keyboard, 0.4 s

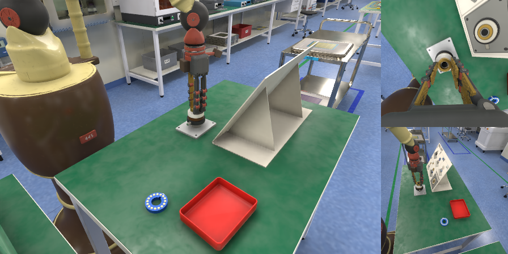R 6 389 736, 0 100 0, 47 0 -88, 38. Camera 486, -2 55 84, 100 3 0

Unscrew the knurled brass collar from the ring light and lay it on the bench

> q47 x11
